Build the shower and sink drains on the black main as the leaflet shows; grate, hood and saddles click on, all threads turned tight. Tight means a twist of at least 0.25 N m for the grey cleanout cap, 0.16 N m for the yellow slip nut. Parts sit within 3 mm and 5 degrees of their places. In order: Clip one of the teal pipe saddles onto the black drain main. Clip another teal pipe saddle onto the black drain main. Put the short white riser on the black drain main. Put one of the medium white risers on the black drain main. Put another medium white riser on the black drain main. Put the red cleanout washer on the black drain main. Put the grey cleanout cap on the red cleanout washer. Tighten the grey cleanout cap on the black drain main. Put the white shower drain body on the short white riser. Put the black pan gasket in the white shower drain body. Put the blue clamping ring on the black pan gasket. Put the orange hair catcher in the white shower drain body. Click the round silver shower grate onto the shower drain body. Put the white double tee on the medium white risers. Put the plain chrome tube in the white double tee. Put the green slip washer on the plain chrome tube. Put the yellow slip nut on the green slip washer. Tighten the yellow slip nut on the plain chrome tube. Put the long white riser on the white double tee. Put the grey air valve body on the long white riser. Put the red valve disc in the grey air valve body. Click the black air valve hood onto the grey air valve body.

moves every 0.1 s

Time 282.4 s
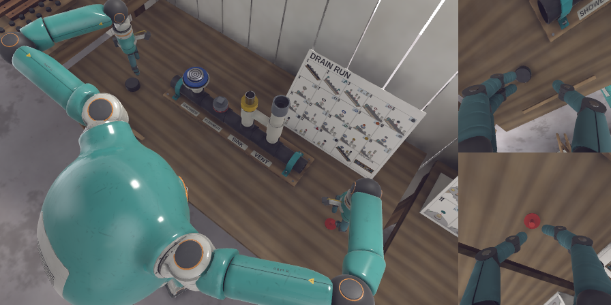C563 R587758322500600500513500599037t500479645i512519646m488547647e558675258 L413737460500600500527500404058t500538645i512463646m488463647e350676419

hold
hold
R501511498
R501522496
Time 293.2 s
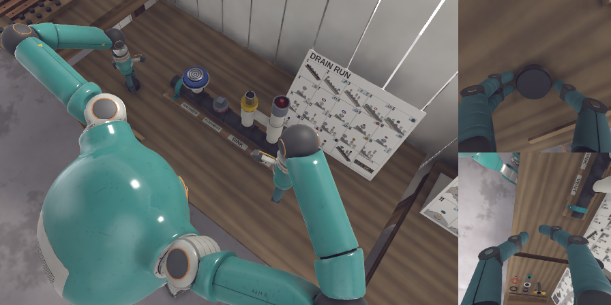C563 R532694323500600500538500592032t500482646i512515647m488547647e546652251 L400771465500600500527500404061t500539645i512460646m488460646e354672423

L500505500t500504500i500498500
hold
hold
Lt500495500i500504500m500504500
Lt500488500i500512500m500512500
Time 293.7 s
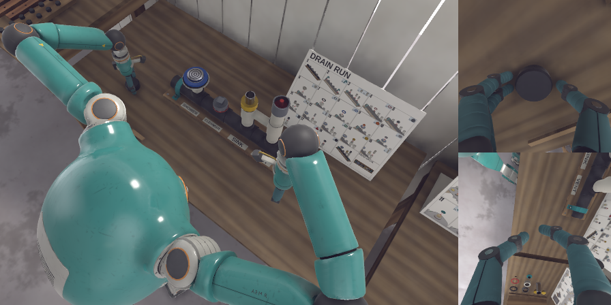C563 R532694323500600500538500592032t500482646i512515647m488547647e546651251 L400772465500600500527500404068t500543645i512458647m488458647e354672423

Lt500488500i500512500
Lt500493500i500507500m500507500
Lt500489497i500507498m500508498
Lt500473491i500519495m500520495
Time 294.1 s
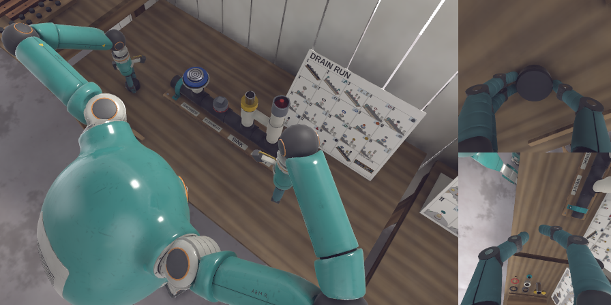C563 R532694323500600500538500592032t500482646i512515647m488547647e546651251 L400772465500600500527500404052t500535646i512466647m488466647e354672423

Lt500459482i500531490m500532489
Lt500460482i500531490m500533489
Lt500459482i500534489m500535488
Lt500460482
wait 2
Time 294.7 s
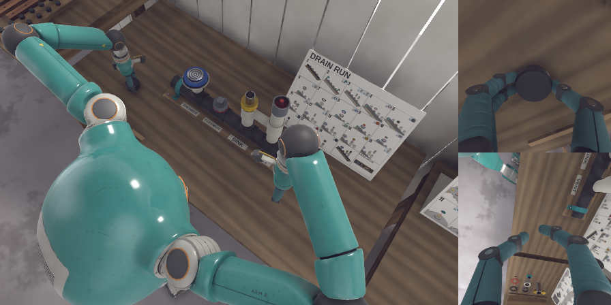C563 R532694323500600500538500592032t500482646i512515647m488547647e546651251 L400772465500600500527500404049t500532644i512467646m488466646e354672423

L500487500
L501473499
L506459496e491497485
L514451491e491499486
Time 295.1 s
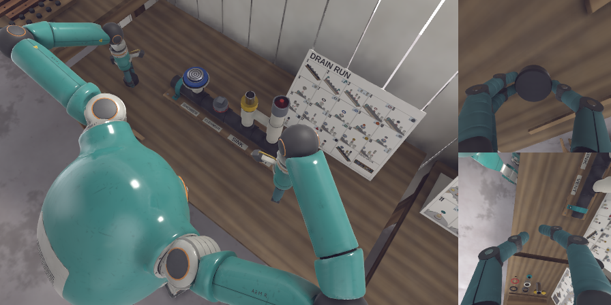C563 R532694323500600500538500592032t500482646i512515647m488547647e546652251 L401761465500600500527500404049t500532644i512467646m488466646e351671419

L526452484
L536459479
L543468475
L547472473e515501520
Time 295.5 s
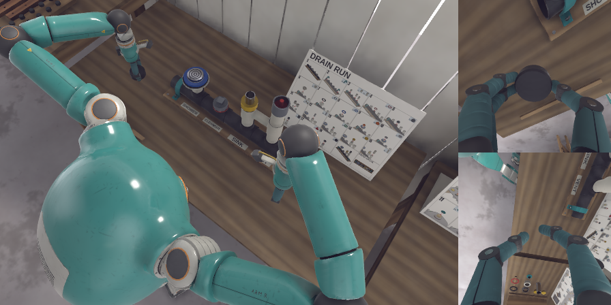C563 R532694323500600500538500592032t500482646i512515647m488547647e546652251 L416743456500600500527500404048t500532644i512467646m488466646e352670420

L548474472e519503525
L549474471e524502529
L548474472
L548474472
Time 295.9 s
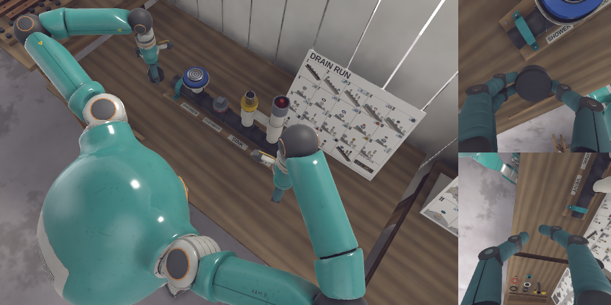C563 R532694323500600500538500592032t500482646i512515647m488547647e546652251 L436732444500600501527501404048t500532644i512467646m488466646e363670432

L547475472
L547474472
L548473472
L548474472
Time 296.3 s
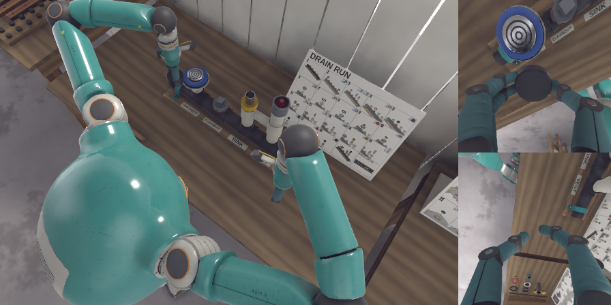C563 R532694323500600500538500592032t500482646i512515647m488547647e546652251 L457720432500600501527501404048t500532644i512467646m488466646e384670445

L548474472e562493518
L548474472e563489511
L548474471e563489505
L547475472e562488498
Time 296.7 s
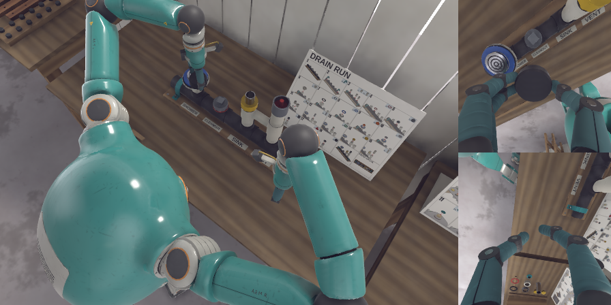C563 R532694323500600500538500592032t500482646i512515647m488547647e546652251 L477709420500600500527500404048t500532644i512467646m488466646e411666450

L547474472e560486492
L547473472e558485486
L548474471e555486482
L547475472e552486477
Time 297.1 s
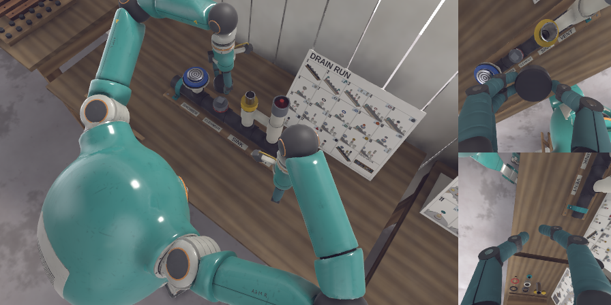C563 R532694323500600500538500592032t500482646i512515647m488547647e546652251 L498698407500600500527500404048t500532644i512467646m488466646e437660445

L547474472500501500500e547478470
L547475472e543477465
L548478471500500499500e541483463
L546486473e540491463
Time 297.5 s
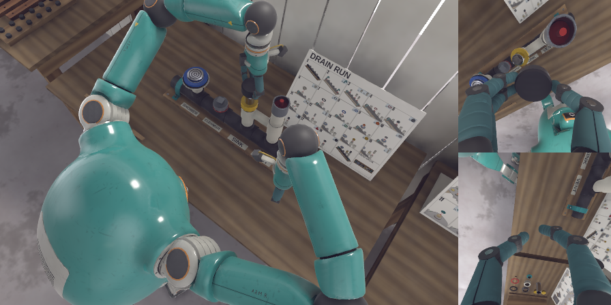C563 R532694323500600500538500592032t500482646i512515647m488547647e546652251 L519687395499600500527500404048t500532644i512467646m488466646e457651430

L533500481
L519513489
L507512496
hold
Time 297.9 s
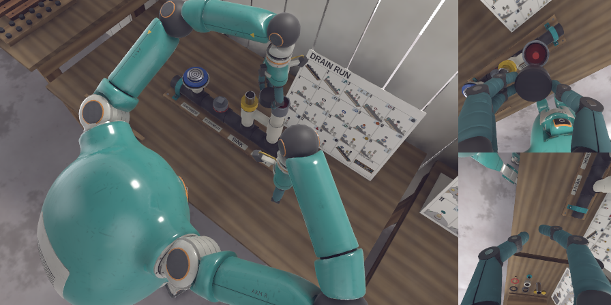C563 R532694323500600500538500592032t500482646i512515647m488547647e546652251 L529690389499600500527501404048t500532644i512467646m488466646e466652423

hold
hold
L510502503
L519505505
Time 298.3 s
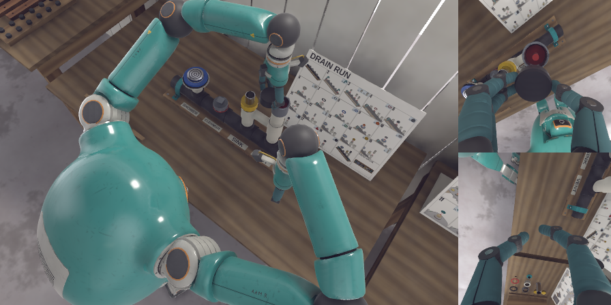C563 R532694323500600500538500592032t500482646i512515647m488547647e546652251 L529690389500600500527500404048t500532644i512467646m488466646e467652422

L521506505501500500500
L519506504
L512507503501500500500
L506508502
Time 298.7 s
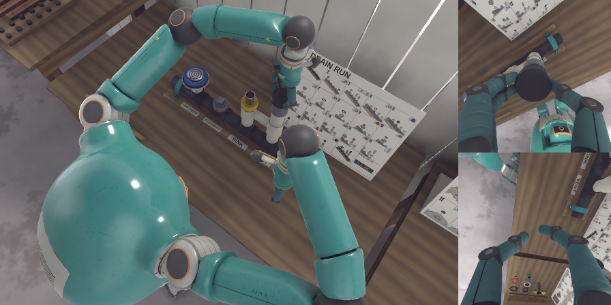C563 R532694323500600500538500592032t500482646i512515647m488547647e546652251 L538693391500600501527502404048t500532644i512467646m488466646e472655418

L503509501
L501510500
L499511500
L499512500
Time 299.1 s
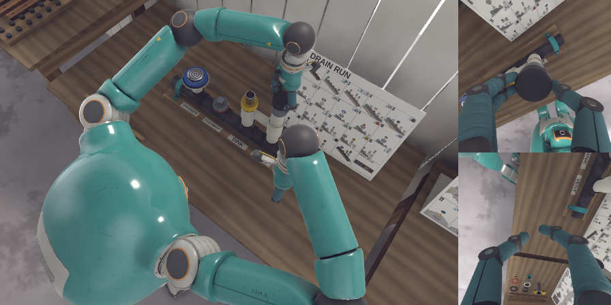C563 R532694323500600500538500592032t500482646i512515647m488547647e546652251 L539697392500600502527502404048t500532644i512467646m488466646e472657419

L499513500
L500517501
L500518501
L500516501
